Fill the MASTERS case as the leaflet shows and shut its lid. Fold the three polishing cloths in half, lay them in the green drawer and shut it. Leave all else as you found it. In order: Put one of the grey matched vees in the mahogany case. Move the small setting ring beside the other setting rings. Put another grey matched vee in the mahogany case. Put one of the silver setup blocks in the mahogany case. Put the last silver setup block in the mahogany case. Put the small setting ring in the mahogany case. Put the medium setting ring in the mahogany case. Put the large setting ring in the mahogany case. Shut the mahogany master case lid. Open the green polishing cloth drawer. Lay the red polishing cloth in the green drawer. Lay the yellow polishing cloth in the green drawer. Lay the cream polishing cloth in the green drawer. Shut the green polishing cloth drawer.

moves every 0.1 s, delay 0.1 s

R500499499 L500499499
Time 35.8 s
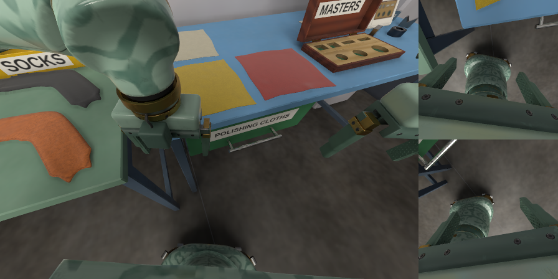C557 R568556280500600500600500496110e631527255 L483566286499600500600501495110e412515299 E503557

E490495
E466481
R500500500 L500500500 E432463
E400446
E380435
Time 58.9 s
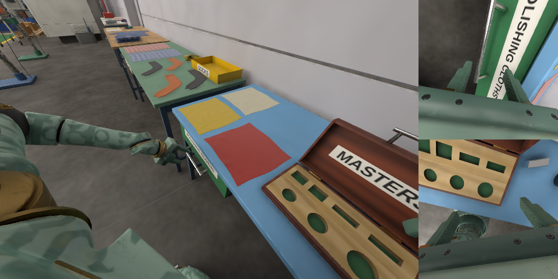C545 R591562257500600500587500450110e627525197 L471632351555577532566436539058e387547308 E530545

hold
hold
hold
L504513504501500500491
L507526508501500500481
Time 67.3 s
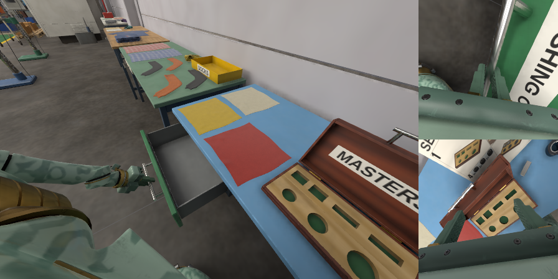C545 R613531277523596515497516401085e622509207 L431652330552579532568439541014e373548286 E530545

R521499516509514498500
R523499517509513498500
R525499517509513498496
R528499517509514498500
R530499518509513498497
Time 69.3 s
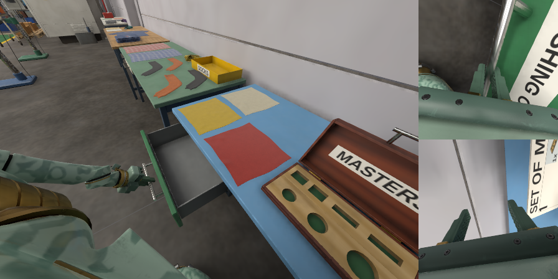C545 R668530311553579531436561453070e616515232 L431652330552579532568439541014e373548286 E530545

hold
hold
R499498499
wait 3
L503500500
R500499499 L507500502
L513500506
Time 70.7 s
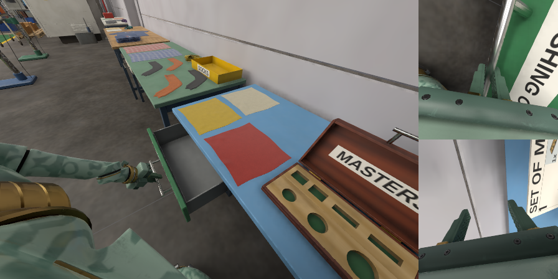C545 R668529311553579531436561453070e616515232 L440652335552579533568439541014e376551292 E530545

L520499511
L519498511
L519498511500500498500
L520498511
L520498512
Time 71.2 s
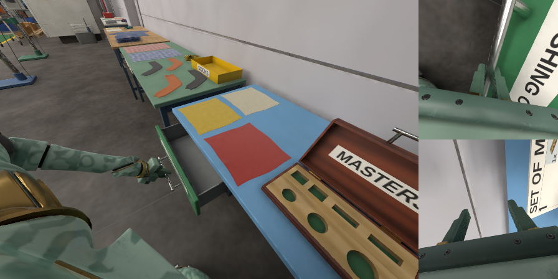C545 R668529311553579531436561453070e616515232 L451652341553579532567438540014e381556298 E530545

L521498512
L521498512
L521498512501500498500
L520498512
L521498512
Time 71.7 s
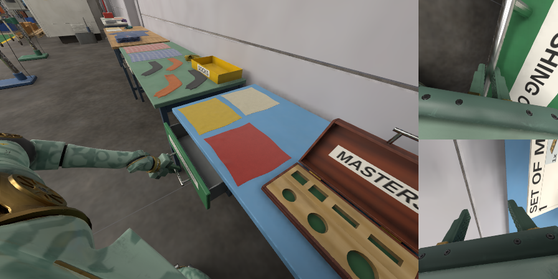C545 R668529311553579531436561453070e616515232 L461652347553578532567438540014e384562301 E530545

L521498512
L521498512500500498500
L521498512
L521498512
L518498510
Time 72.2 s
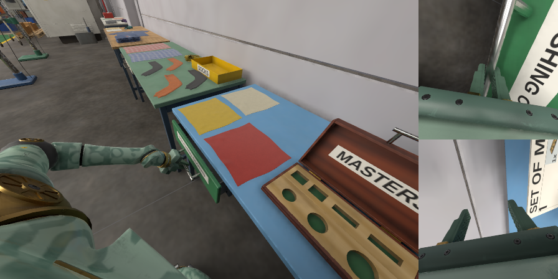C545 R668529311553579531436561453070e616515232 L472653354554578531567437540014e392570305 E530545

L513498507501500498500
L509498505
hold
hold
hold
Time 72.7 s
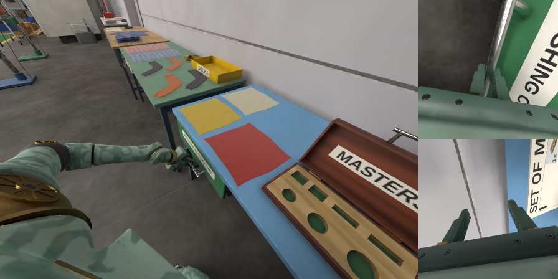C545 R668529311553579531436561453070e616515232 L477653356555577532566436539014e394572306 E530545

L503498501
L504498502
L506498503
L506498503
L506498503
L506498503
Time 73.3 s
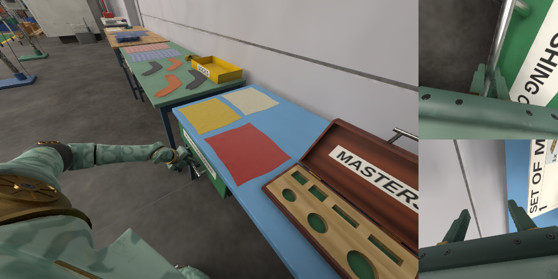C545 R668529311553579531436561453070e616515232 L479653357555577532566436539014e395573306 E530545

L506498503
L506498503
L505498502
hold
hold
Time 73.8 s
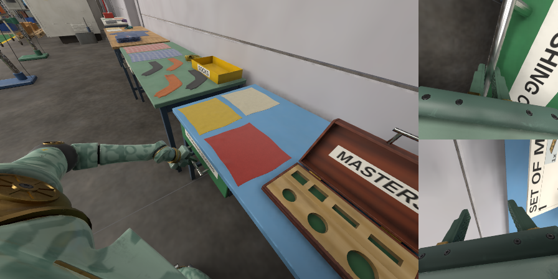C545 R668529311553579531436561453070e616515232 L481653359555577532567436539014e397574307 E530545

hold
hold
L500500500500500500500
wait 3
L500500500
hold
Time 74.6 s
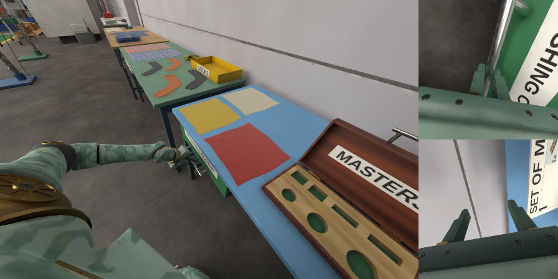C545 R668529311553579531436561453070e616515232 L480653358555577532566436539014e396574307 E530545

hold
hold
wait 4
R504499494500499500500 L502499501500500500511
R509499487499499500503 L503497501500499500524
R514499479499498501500 L498492498
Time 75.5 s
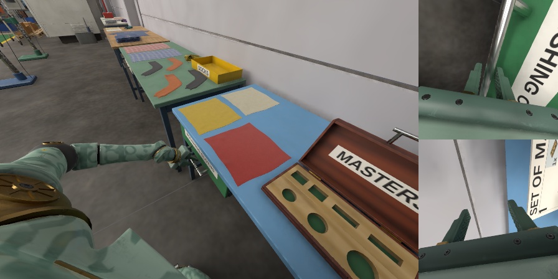C545 R670529310553579531437561452070e616515231 L481652359555577532566436539036e396574307 E530545

R517499474498498501503 L490486494500500500504
R518498472498498500500 L484475489500501501500
R518498473498498500500 L482466485499502503508
R518498472498498501500 L485460482498504509500
R518499472498498501504 L489458480497507513507
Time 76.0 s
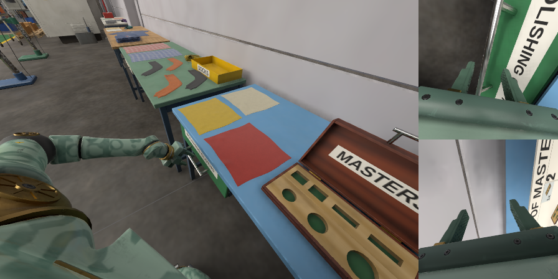C545 R679529296551581530438559448076e621515222 L474640354553579531569439539050e390565306 E530545

R519499472498498501500 L492458479496508515500
R519498472498498500500 L494458479496508515505
R518498473498498500500 L496460479496508515500
R518499473498498501505 L498462480496509514500
R519499472498498501500 L500462480495511514500
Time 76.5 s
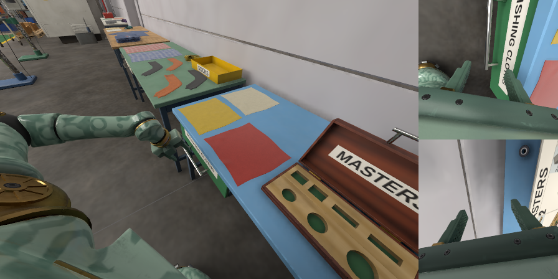C545 R690529280548583529440556443085e623515213 L470615343531593518589465530062e386551307 E530545

R519498472498498500500 L500464480495512513505
R519498473497499500500 L501464479495512513500
R518498473497499500504 L501466479495512513500
R518498473498498500500 L502467480495512512500
R518499473498498501500 L504469481495512512503
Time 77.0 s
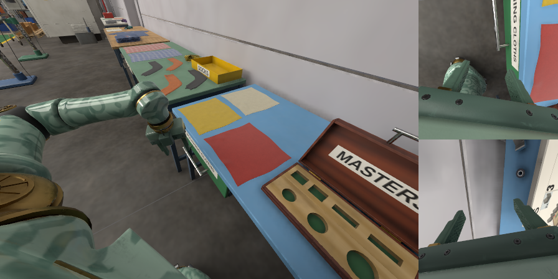C545 R700528265547584528442553438089e623514210 L471596332511599506599488511067e394551315 E530545

R514499478 L504476485496509510500
R510499486499499500500 L503484490497506507500
R505498493 L501491494498504503500
hold
hold
